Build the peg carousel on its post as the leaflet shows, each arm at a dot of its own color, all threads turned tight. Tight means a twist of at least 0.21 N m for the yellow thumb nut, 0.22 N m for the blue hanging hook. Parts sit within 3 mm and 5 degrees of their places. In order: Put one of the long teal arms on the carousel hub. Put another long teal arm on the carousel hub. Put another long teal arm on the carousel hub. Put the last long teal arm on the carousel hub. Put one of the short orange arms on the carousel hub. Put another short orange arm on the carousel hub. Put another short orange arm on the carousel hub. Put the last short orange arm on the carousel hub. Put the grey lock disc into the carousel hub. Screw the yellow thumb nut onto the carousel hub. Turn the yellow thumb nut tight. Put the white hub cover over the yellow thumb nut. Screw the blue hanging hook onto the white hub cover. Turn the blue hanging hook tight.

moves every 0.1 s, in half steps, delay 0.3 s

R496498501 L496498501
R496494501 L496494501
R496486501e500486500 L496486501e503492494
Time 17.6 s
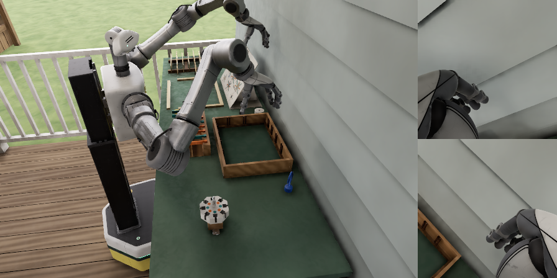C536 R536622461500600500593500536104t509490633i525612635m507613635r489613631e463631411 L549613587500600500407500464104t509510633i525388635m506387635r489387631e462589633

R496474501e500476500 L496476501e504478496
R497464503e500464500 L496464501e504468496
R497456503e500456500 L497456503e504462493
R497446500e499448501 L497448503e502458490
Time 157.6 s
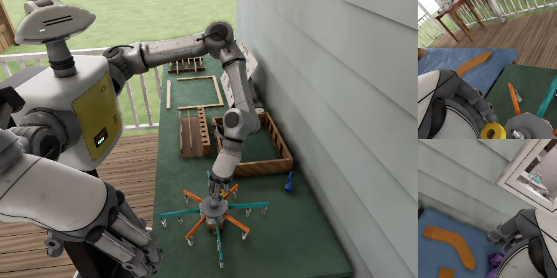C536 R465575299500600500599500483104t509490633i525612635m507613635r489613631e377585293 L502669408500600500542500591024t515470634i526430636m507431635r489453560e505579506

Lt498488497
Lt498488497
L498498504t498488497
Lt498488497
Lt498488497
Lt498488497
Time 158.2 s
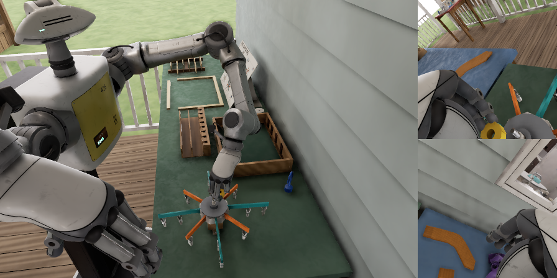C536 R465575299500600500599500483104t509490633i525612635m507613635r489613631e377585293 L502668408500600500542500591024t515470634i526430636m507431635r489453560e505579506

Lt498488497
L493500504t498488497
L478506509t498488497
L471512510t498488497
L476514509t498488497
L484514507499500499500t498488497
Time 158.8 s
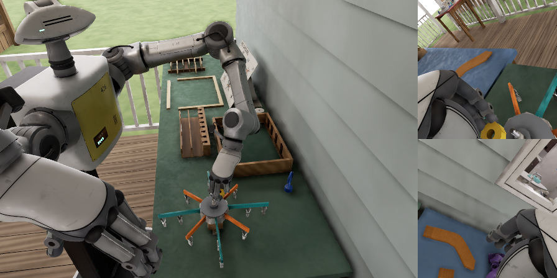C536 R465575299500600500599500483104t509490633i525612635m507613635r489613631e377585293 L501668409500600500542500591024t515470634i526430636m507431635r489453560e505579506

L493510504t498488497
L497506503t498488497
L497504503t498488497
L497502503t498488497
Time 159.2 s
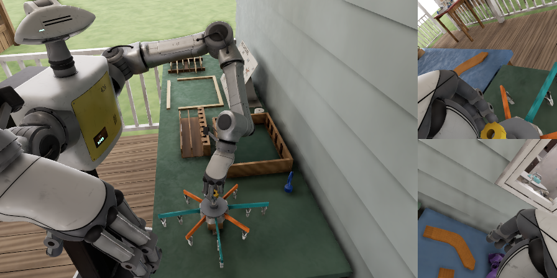C536 R465575299500600500599500483104t509490633i525612635m507613635r489613631e377585293 L497672410500600499542500591024t515470634i526430636m507431635r489453560e505579507

Lt498488497
Lt498488497
Lt498488497
Lt498488497
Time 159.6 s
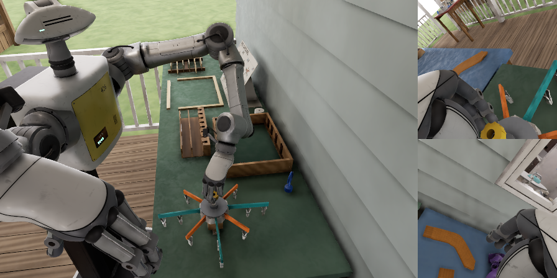C536 R465575299500600500599500483104t509490633i525612635m507613635r489613631e377585293 L497673410500600499542501591024t515470634i526430636m507431635r489453560e505580506

L499502501t498488497
L499508501t498488497
L498514504t498488497
L498516504t497488497
L499516501t497488497
L499516501t497488497
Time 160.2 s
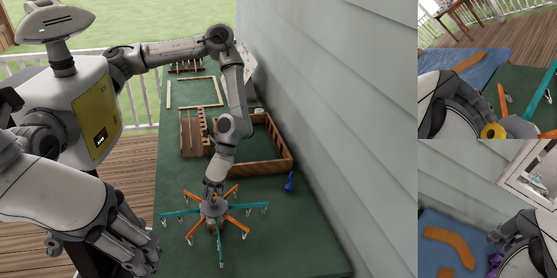C536 R465575299500600500599500483104t509490633i525612635m507613635r489613631e377585293 L497675410500600499542501591024t515470634i526430636m507431635r489453560e505582506

L500514503t497488497
L499510501t497488497
L497506503t497488497
Lt497488497
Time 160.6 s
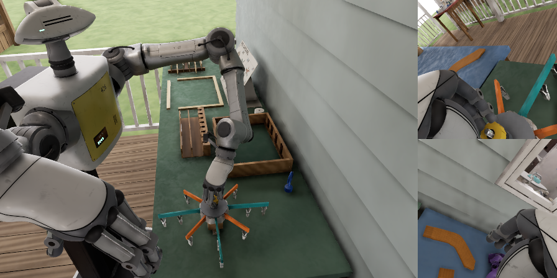C536 R465575299500600500599500483104t509490633i525612635m507613635r489613631e377585293 L497679410500600499542501591024t515470634i526430636m507431635r489453560e506584506

L497500503500508500500t497488497
L499498501501526499500t497488497
L499498501503546500500t497488497
L499500501501562501500t497488497
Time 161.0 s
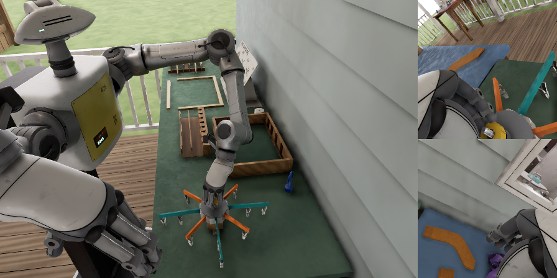C536 R465575299500600500599500483104t509490633i525612635m507613635r489613631e377585293 L497680410500600499543501590024t515470634i526430636m507431635r489453560e506585506

L499500501500578500500t497488497
L497500503500592500500t497488497
L497498503501600499500t497488497
L497500500501602499500t497488497
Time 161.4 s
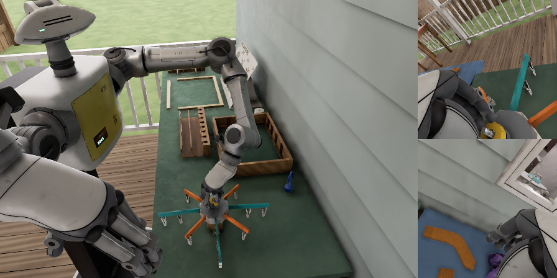C536 R465575299500600500599500483104t509490633i525612635m507613635r489613631e377585293 L497680410500600499579500561024t515470634i526430636m507431635r489453560e506593499

L497500500501602499500t497488497
L497498503501602499500t497488497
L497500503503604497500t497488497
L497500503503604497500t497488497
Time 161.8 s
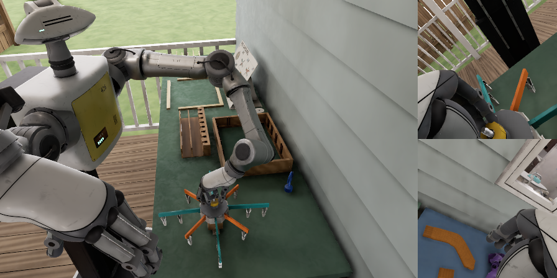C536 R465575299500600500599500483104t509490633i525612635m507613635r489613631e377585293 L497680410500600499600500498024t515470634i526430635m507431635r489453560e505596484

L497498503503602497500t497488497e466472422
L497500503501602499500t497488497
L497500506501604499500t497488497
L498498504500604497500t497488497
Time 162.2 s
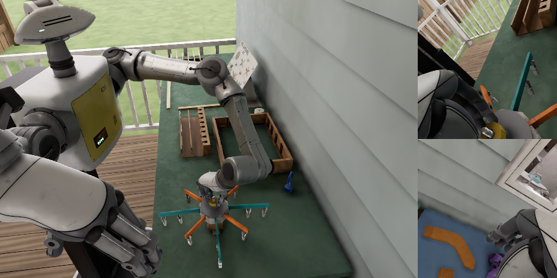C536 R465575299500600500599500483104t509490633i525612635m507613635r489613631e377584293 L496680410499600499569500428024t515470634i526430635m507431635r489453560e499595466

L498498504500604497500t497488497
L498498504500602497500t497488497
L498500504500602497500t497488497e483448488
L498498504500604497500t497488497
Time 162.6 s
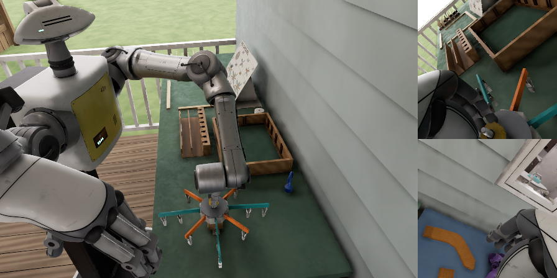C536 R465575299500600500599500483104t509490633i525612635m507613635r489613631e377584293 L496680410499600499498499400024t515470634i526431635m507431635r489453560e494586456

L498498504500604500500t497488497
L498500504500602500500t497488497
L498498504499602499500t497488497
L498498504500602500500t497488497
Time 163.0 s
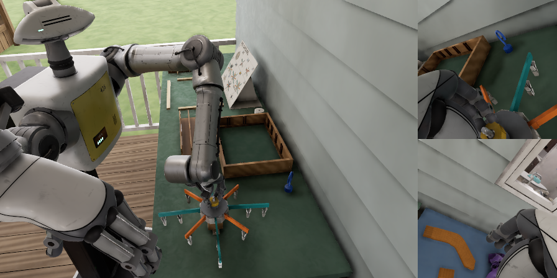C536 R465575299500600500599500483104t509490633i525612635m507613635r489613631e377584293 L496680410500600500427500431024t515470634i526431635m507431635r489453560e491574454

L498500504500600500500t497488497e506458541
L498498504497598500500t496488497
L498498504499590501500t496488497
L498498504500574500500t496488497
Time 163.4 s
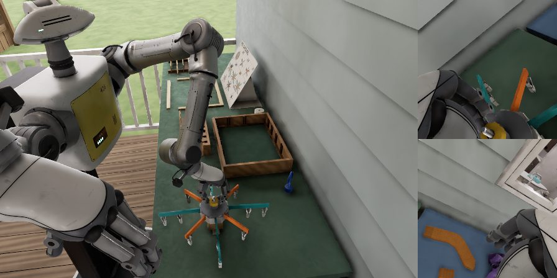C536 R465575299500600500599500483104t509490633i525612635m507613635r489613631e377584293 L497680410500600501400500502024t515470634i526431635m507431635r489453560e491564460

L498498504499558501500t496488497
L498498504499544501500t496488497e504490521
L498498504499528501500t496488497
L498498504499512501500t496488497
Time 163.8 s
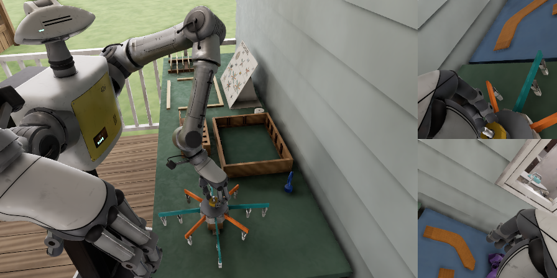C536 R465575299500600500599500483104t509490633i525612635m507613635r489613631e377584293 L497680410501600501420500560024t515470634i526431635m507431635r489453560e493558470

Lt496488497
Lt496488497
Lt496488497
Lt498493498i500503499m500502499
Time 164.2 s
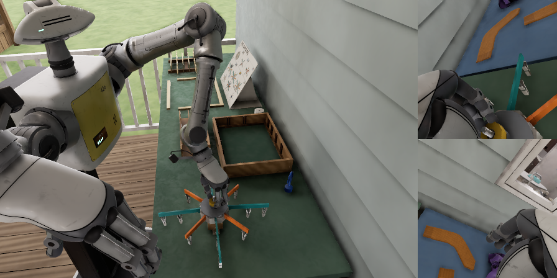C536 R465575299500600500599500483104t509490633i525612635m507613635r489613631e377584293 L497680410500600500432500573024t515470634i526431635m507431635r489453560e494557474

Lt500499500i500501500m500501500
Lt500501500i500499500m500499500
L497500503
Lt500501500i500499500m500499500
Lt500501500i500499500m500499500
Lt499504500i500496500m500495500
Lt499506500i499493500m500492500r500502505
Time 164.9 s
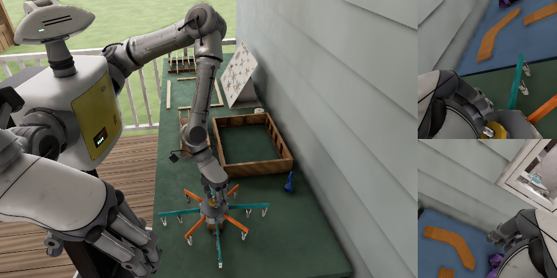C536 R465575299500600500599500483104t509490633i525612635m507613635r489613631e377584293 L497680410500600500432500573027t515472634i526429636m507429635r489453560e494557474

Lt499504500r500503507
Lr500503507
Lr500501505
Lr500500504
L497498503500492500500
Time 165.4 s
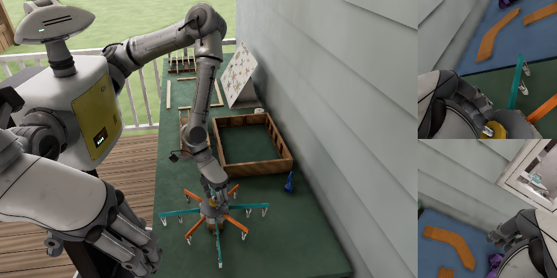C536 R465575299500600500599500483104t509490633i525612635m507613635r489613631e377584293 L497680410500600500432500573039t514477634i526422636m507422635r489455565e494557474

L497498503500474500500
L497498500500452500500
L497498500501432499500e490516454
L499498501501414499500
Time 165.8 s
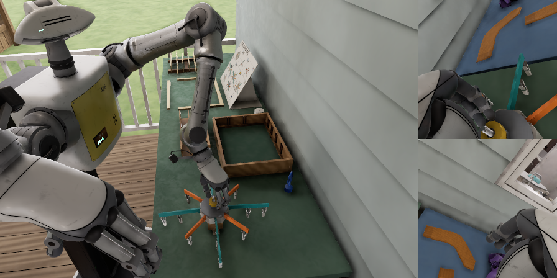C536 R465575299500600500599500483104t509490633i525612635m507613635r489613631e377584293 L497680410500600500430500571040t514477634i525421636m507421635r489456571e494557474

L499500501501400499500e486532442
L499500501500392500500
L499500501500390500500
L498500504501388499500
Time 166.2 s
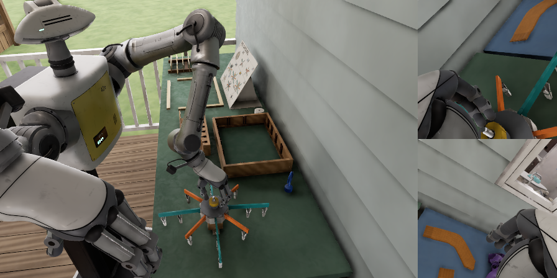C536 R465575299500600500599500483104t509490633i525612635m507613635r489613631e377584293 L497680410500600500402500520040t514477634i525421636m507421635r489456571e491562463

L497500503501388499500
L499500501500388500500
L499500501501390501500
L499500501501390501500e507556496
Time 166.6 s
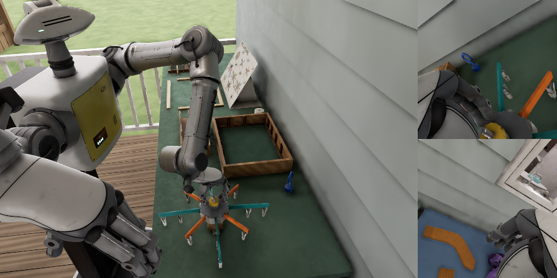C536 R465575299500600500599500483104t509490633i525612635m507613635r489613631e377584293 L497680410500600500414500449040t514477634i525421636m507421635r489456571e491570456

L499500501500388500500
L500500503500388500500
L500500506499388501500
L500500506497388500500
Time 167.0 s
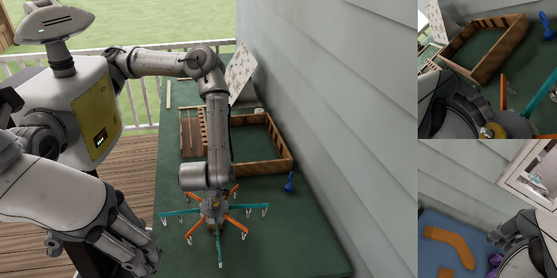C536 R465575299500600500599500483104t509490633i525612635m507613635r489613631e377584293 L496680410500600500482500402040t514477634i525421636m507421635r489456571e492582454

L500500503500388500500
L500498503499388501500
L500498503497388500500
L500498506499388501500e529508596
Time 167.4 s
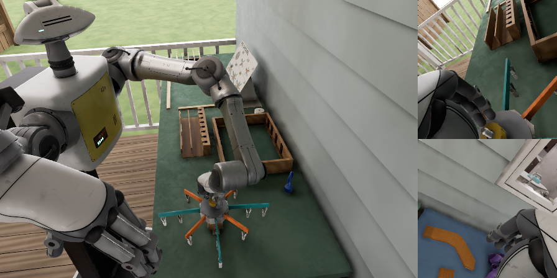C536 R465575299500600500599500483104t509490633i525612635m507613635r489613631e377584293 L496680410500600500562500422040t514477634i525421636m507421635r489456571e497593462

L500500506499386501500
L500498503497388500500
L500498503496394501500
L500496503496404501500
